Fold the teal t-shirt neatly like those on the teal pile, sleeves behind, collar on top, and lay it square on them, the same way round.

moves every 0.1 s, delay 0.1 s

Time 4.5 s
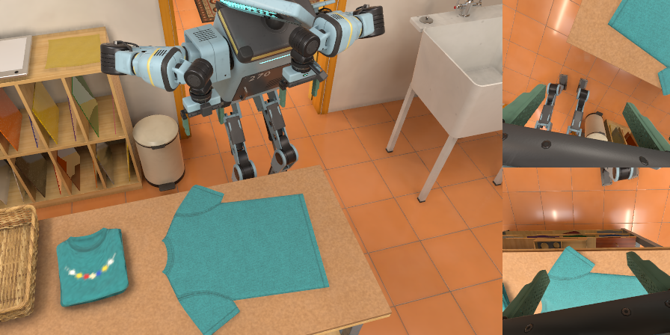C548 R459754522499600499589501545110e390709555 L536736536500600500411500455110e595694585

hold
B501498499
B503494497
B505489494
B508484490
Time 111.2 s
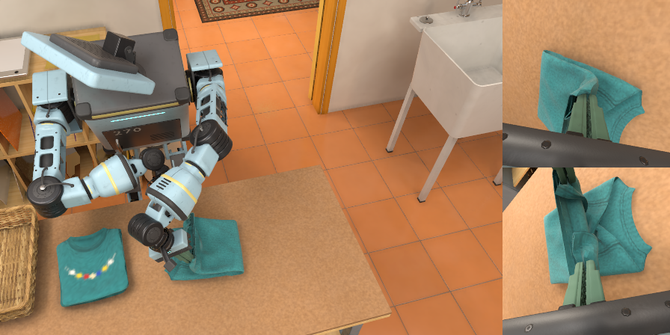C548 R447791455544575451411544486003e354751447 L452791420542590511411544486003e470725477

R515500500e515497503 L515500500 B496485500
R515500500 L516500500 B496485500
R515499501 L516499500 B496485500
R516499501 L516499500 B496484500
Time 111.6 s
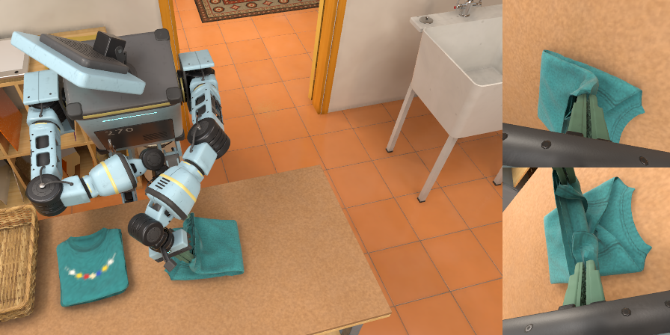C548 R446791455544575450411544486003e353750448 L452791420542590511411544486003e468724478

R516500500 L516500500 B496484500
R516500500 L515500500 B496484500
R516500501 L516500500 B497485500
R515500501 L515500500 B497486500
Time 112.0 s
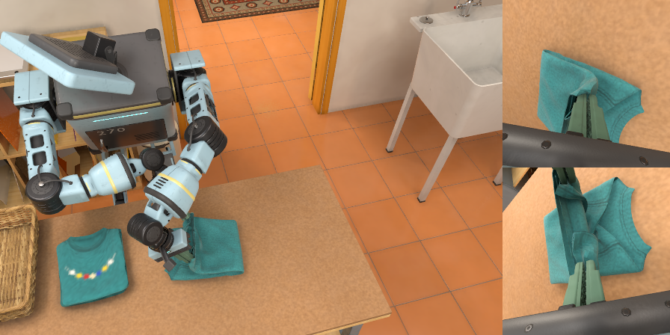C548 R446791455544575451411544486003e352750450 L452791420542590511411544486003e466723479

R514500500 L515500500 B496486500
R513500500 L514500500 B496487500
R512499501 L512500500 B497488500
R512499500e511496504 L511500500 B498489500
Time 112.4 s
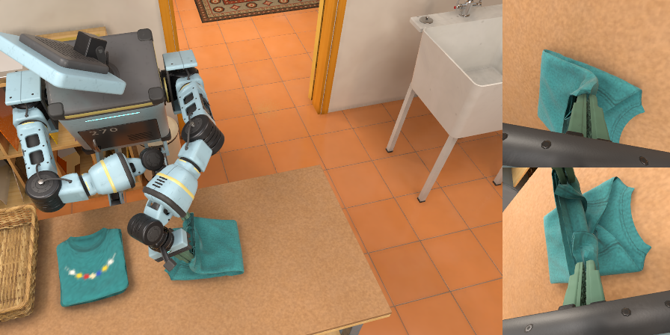C548 R446791455544575450411544486003e351751452 L452791420542590511411544486003e464723480

R511500500 L511501500 B498489501
R509500500 L510500500 B498491501
R507500501 L507500500 B498492500
R507500501 L506500500 B498494499
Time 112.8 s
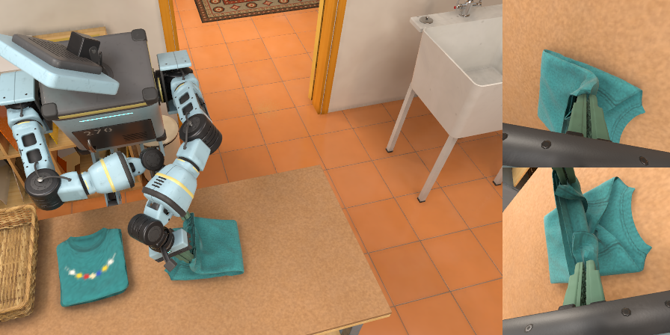C548 R446791455544575451411544486003e351750453 L452791420542590512411544486003e462722481

R505500500 L505500500 B499495500
R503500500 L503500500 B499497500
hold
L501500500
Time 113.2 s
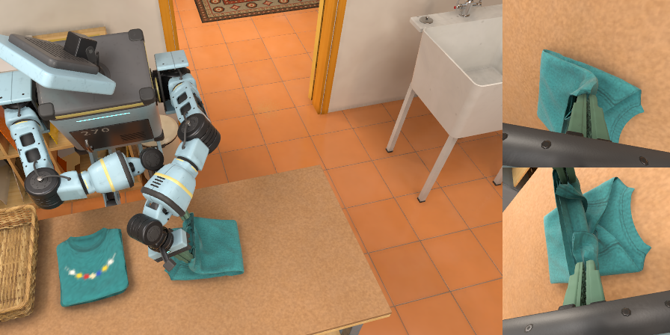C548 R446791455544575451411544486003e350750454 L452791420542590511411544486003e461722481

hold
hold
hold
hold
R499502500501500498500 L499502500500500498500
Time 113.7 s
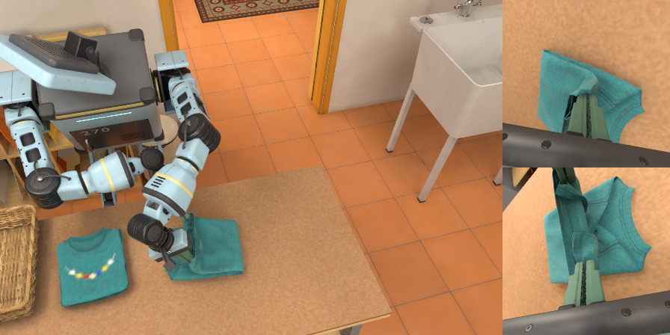C548 R446791455544575451411544486003e350750454 L452791420542590511411544486003e461722481

R498505500501500496500 L498505499501500496500
R498506500502499494500 L497507499502500494500
R497507499502499493500 L497507499502500493500
R497508499502499492500 L498508499501499492500
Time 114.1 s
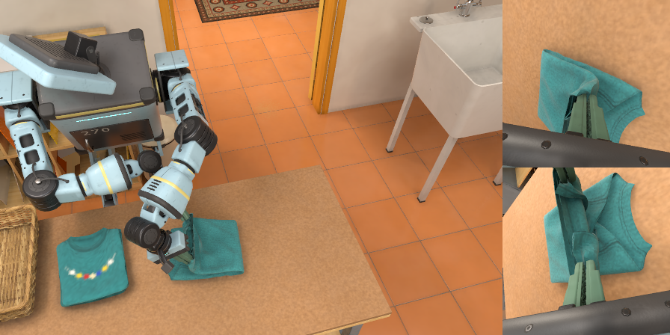C548 R446793455549573452414548486003e347753453 L451793419547587513414548487003e458724480

R497509500502499492500 L497509499501499491500
R496509500503500492500 L496509499502500491500
R496509500503500491500 L495508499502500491500
R496509500502499491500 L496509499502500491500
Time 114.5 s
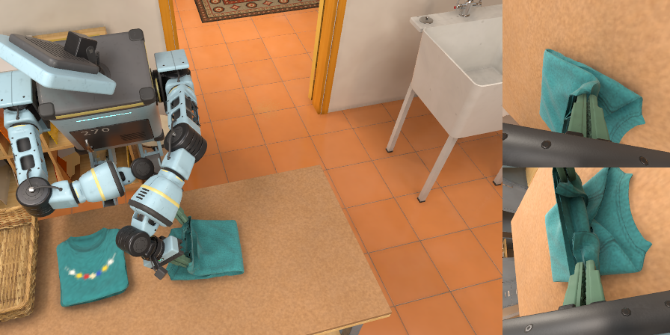C548 R444797455557568455420559487003e341759452 L450797419557580516420559487003e450729477

R497509500502499491500e484512499 L496509498502500491500
R497508500502499492500e486511500 L497509498502500492500
R497507500502499493500 L497507499502500493500
R497506500502499494500 L497506499501500494500
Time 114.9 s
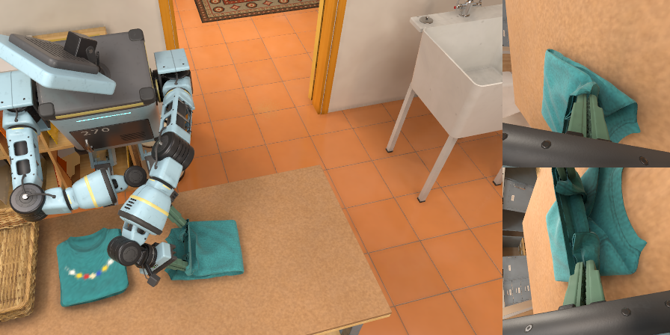C548 R443801455566561457429569489003e334765452 L448801418567572518429569489003e440736476

R498504500502500495500 L498505500501500495500
R499502500 L499503500501500497500
hold
hold
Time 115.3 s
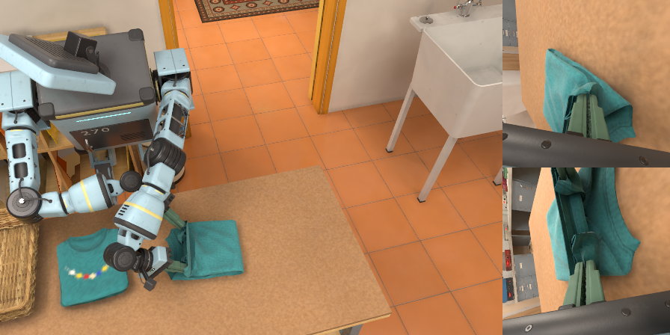C548 R442803454571557459434574490003e330769453 L447803418572567520434574490002e434741476

hold
R499501500500500500510 L499501500500499500510
R498502500500500500513 L498502499500499500514
R497503500 L497503499
R498502500 L498502500
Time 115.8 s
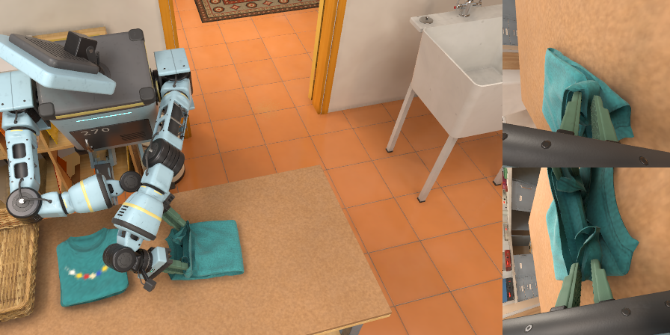C548 R441803455571558459434574490016e330769453 L447803418572567521434574489016e433742476

R499501500
R499501500 L499500500
R496501499499500502500 L496500499500500502500
R493500499499500505500 L492500499500500505500
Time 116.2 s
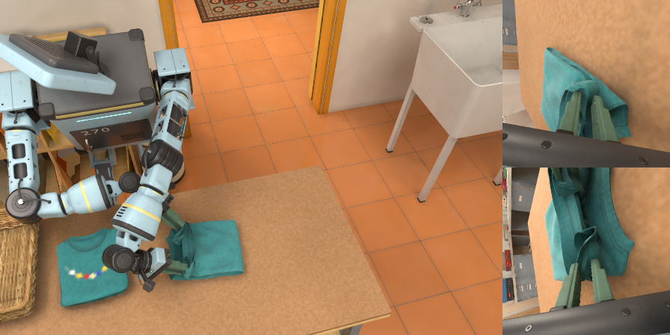C548 R441804454571558459434574490016e329770453 L446804418572567520434574489016e432743476

R490499498499500506500 L490500498499500507500
R489500498499500507500e498487494 L490500498499500507500
R488500498499500508500 L489500498499500508500
R488499498499500509500 L488499498499499509500
